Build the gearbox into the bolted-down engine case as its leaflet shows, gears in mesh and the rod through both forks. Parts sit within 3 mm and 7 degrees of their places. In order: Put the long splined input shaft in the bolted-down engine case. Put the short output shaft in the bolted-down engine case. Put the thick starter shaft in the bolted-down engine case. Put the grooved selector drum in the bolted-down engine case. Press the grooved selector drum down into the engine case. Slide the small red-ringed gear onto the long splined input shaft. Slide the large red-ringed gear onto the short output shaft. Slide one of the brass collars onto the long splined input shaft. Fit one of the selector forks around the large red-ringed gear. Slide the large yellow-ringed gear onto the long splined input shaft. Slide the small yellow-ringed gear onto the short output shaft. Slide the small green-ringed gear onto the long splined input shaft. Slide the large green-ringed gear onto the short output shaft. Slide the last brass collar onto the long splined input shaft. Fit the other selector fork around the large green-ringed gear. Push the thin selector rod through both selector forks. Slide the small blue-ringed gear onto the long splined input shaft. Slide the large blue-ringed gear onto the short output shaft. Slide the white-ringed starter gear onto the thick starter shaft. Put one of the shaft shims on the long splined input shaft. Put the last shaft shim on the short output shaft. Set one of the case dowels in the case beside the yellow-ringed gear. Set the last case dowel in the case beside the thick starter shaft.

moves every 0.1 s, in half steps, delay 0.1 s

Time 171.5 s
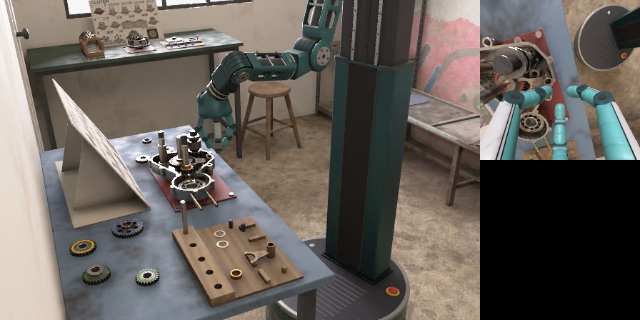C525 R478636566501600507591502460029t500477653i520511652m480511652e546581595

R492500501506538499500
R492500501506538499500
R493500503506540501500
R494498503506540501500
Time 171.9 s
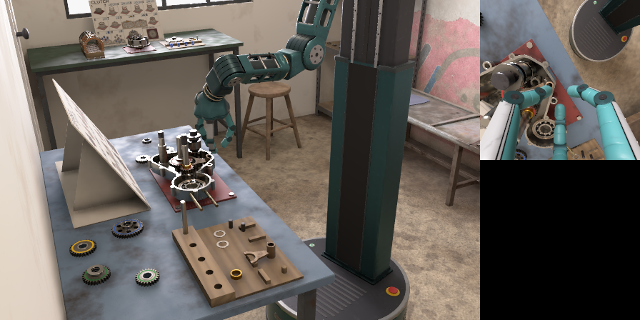C525 R477636566503599510577504436030t500476653i520512653m480512653e540578590

R494498503506538499500
R492498501506538499500
R492500501506538501500
R494500501504540501500
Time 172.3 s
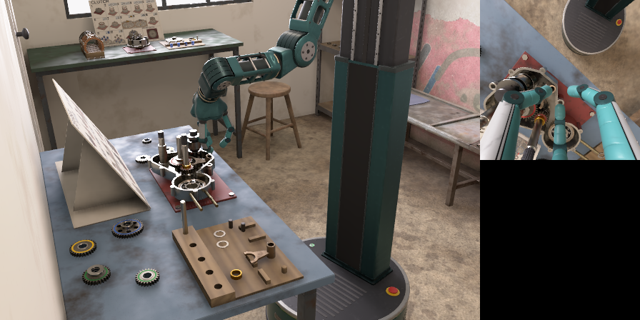C525 R476636567507599513556507417030t500476653i520512653m480512653e534574585

R494500503504540501500
R493502503506538499500
R493508503506538499500
R494512501504536499500
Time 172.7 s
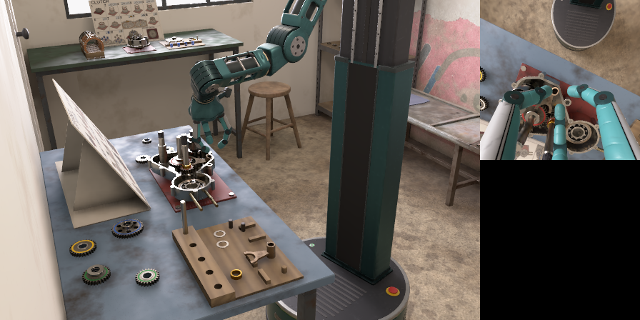C525 R475636568510598514530511405030t500476653i520512653m480512653e527570581

R496520501504526501500
R498522500502514500500
R500520500
R500512500
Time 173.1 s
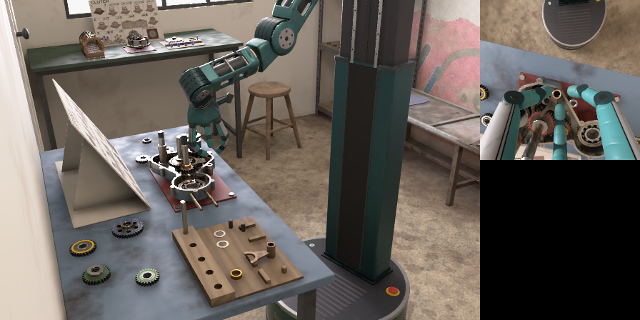C525 R474640568513598515512514402030t500476653i520512653m480512653e520564578

hold
hold
hold
R500508502
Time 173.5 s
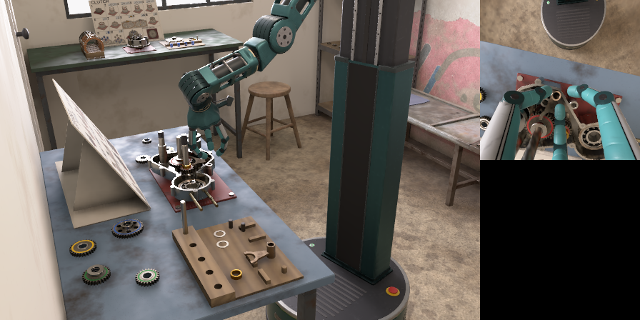C525 R474641568513598515511513402030t500476653i520512653m480512653e519563577

R500514502
R500516502
R500512500
R500510500
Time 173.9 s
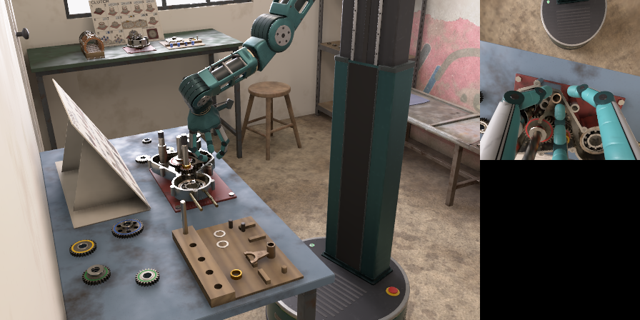C525 R474644568513598515511513402030t500476653i520512653m480512653e518562577

R500510500
hold
hold
hold
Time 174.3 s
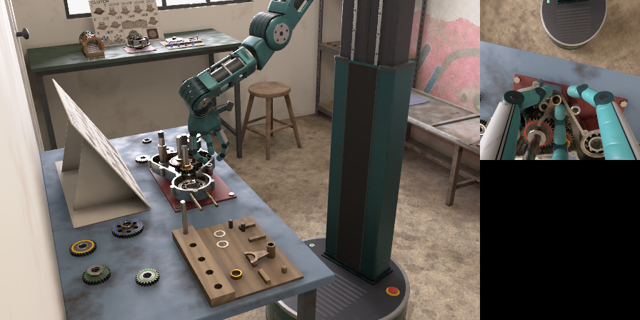C525 R474645568513598515511513402030t500476653i520512653m480512653e516561576

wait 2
Rt500505500i495497500m505497500
hold
Rt500503500i498499500m502499500
R500502498t500505498i495497498m505497498
Rt500509496i490494495m510494495
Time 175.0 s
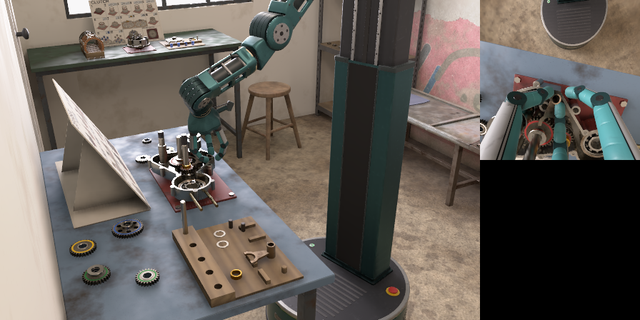C525 R474645568513598515511514402022t500479653i516509653m483510653e517561576

Rt500512495i486492493m514492493
hold
Ri496497498m512493494
Rt500507497i501501501m510494495
